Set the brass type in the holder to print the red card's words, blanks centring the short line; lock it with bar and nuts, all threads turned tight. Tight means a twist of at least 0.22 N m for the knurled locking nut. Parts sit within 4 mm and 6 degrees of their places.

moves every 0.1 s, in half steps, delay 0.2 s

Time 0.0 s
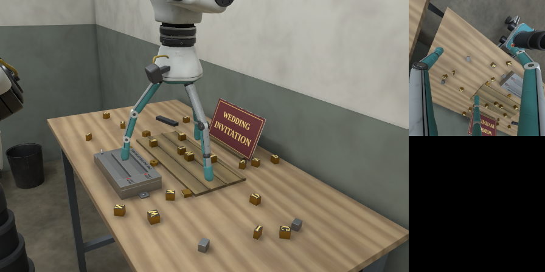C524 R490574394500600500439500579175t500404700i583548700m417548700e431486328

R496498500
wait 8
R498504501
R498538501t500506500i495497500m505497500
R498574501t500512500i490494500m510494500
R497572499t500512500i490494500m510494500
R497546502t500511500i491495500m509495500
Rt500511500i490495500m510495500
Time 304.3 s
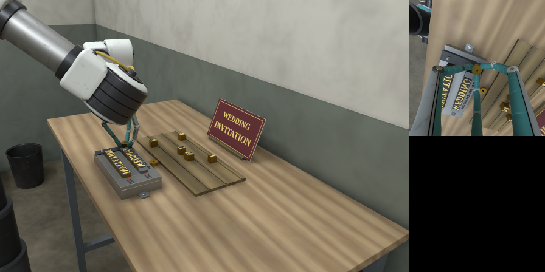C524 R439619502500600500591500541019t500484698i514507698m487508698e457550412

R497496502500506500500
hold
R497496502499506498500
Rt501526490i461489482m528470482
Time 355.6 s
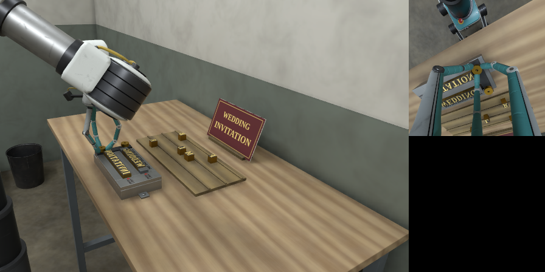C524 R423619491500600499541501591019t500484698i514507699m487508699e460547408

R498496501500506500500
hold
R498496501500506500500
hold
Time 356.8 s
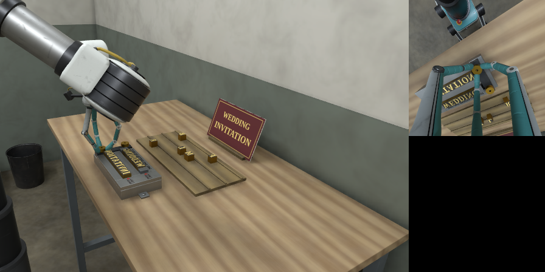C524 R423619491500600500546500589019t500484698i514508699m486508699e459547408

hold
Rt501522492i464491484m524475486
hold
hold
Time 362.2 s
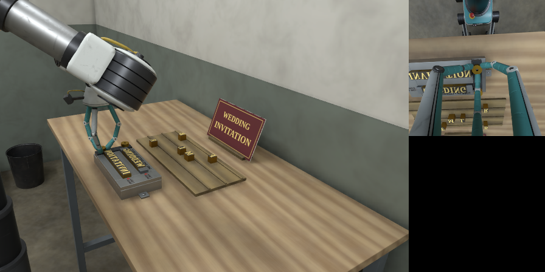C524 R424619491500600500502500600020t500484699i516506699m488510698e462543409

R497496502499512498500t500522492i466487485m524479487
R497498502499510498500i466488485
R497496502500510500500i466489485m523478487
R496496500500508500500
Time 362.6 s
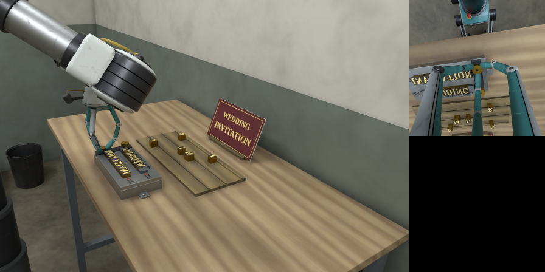C524 R424619491500600500510500599019t500484698i516506699m489510698e462543409

R496496500500508500500t500521492i466490486m522478488
hold
R497496502500506500500i466491486m521477488
hold
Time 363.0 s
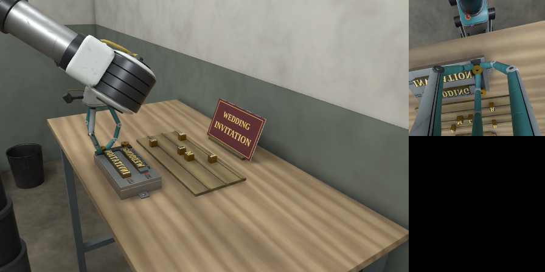C524 R424619491500600500514500599019t500484698i516506699m489510698e462544409

R498498501500504500500i464492485m521476487
R498498501500504500500
R498496501500506500500t501522492m521475487
hold
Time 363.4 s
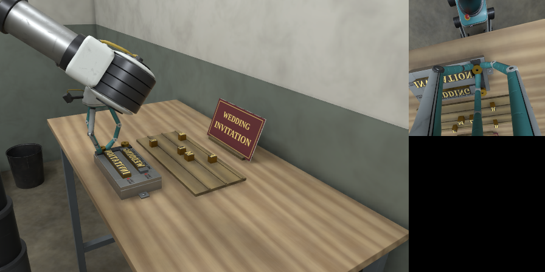C524 R423619491500600500516500599019t500484698i516506699m489510698e462544409

R497496502499506498500t501522492i463493484m521474487
hold
R497498502499506498500
hold
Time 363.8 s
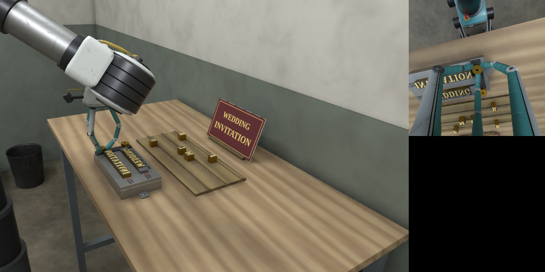C524 R424619491500600500518500598019t500484698i516506699m488510698e461544409

R497496499502506499500
R498498501500498500500t501522492i463494484m521473486
R498498501500498500500
hold
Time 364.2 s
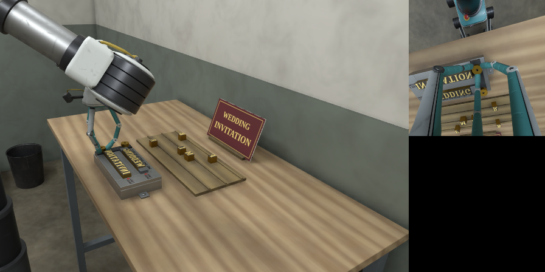C524 R423619491500600499520501598019t500484698i515506699m488510698e461544409

hold
hold
R498496501500492500500t501512496i480494493m513487494
R498496501500484500500t500501500i498500500m501498500
R497494499500478500500t500499500i501501500m499500500
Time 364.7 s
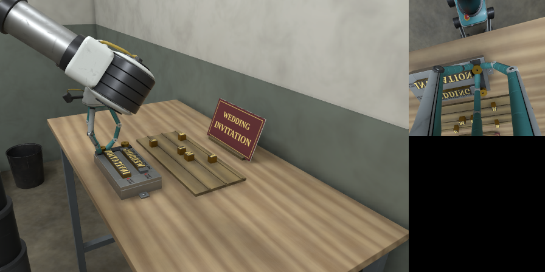C524 R423619491500600499518501598019t500484698i515507699m487509698e461544409

R497494499500480500500t500499500i501501500m498501500
R496494500500484500500t500499499i501501499
R496492500500488500500m499501500
R496486500t500499500m499500500
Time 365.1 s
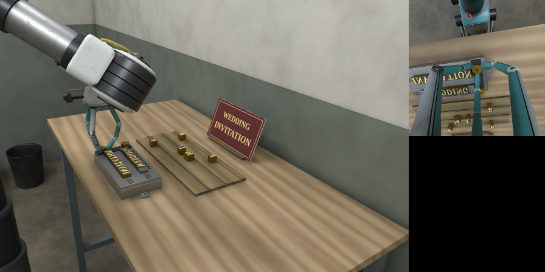C524 R424619491500600500508500600024t500482699i518508700m486510699e462543409

R497480499
R497482499
R498488501i501502500m499500500
Rt500499500m498500500
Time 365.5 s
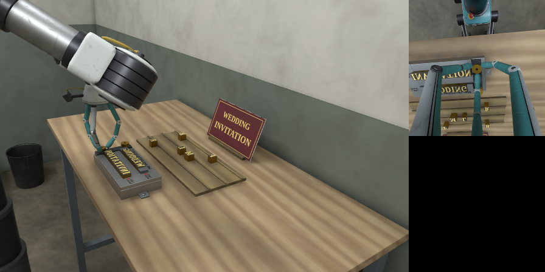C524 R423617491500600500503500600026t500480699i518508699m485510699e463542409

Rt500499501i500502501
Ri500501501m498500501
Rt500499501
R497488499t500493500i505503500m494503500
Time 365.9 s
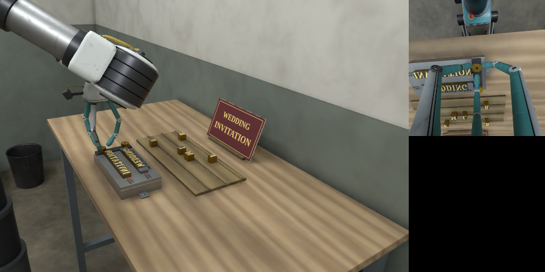C524 R423616491500600500503500600029t500479700i519510700m482510699e463541410

R498468501t500493500i506504500m494504500
R499440503
R501414502t500498500
R506390498
R512374492m499500500
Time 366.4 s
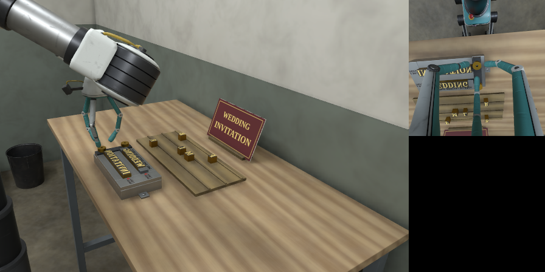C524 R424611491500600500503500600043t500472700i524514700m476514700e464540410

R521380482e531430485
R533404467
R543438459
R543468459
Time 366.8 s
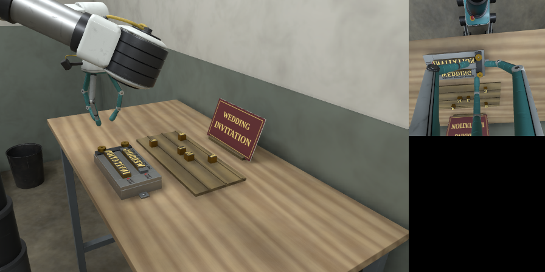C524 R427591489500600500503500600044t500472700i525514700m476514700e469529409

R535486469
R519494481
hold
hold
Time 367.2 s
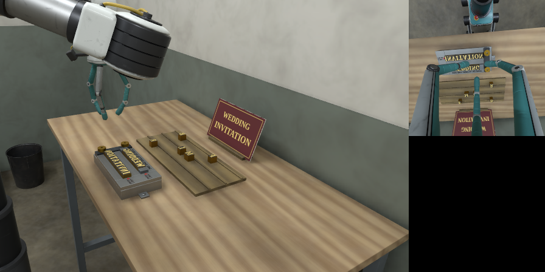C524 R433587484500600500503500600044t500472700i525514700m475514700e470525402

hold
hold
hold
hold
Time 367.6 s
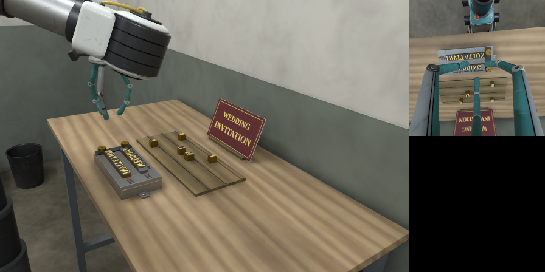C524 R434587483500600500503500600044t500472700i525514700m475514700e470524401

hold
hold
hold
hold
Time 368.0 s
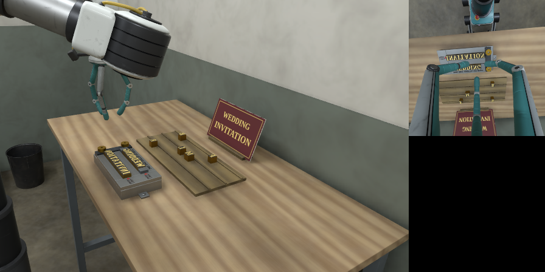C524 R434587483500600500503500600044t500472700i525514700m475514700e470524401

done
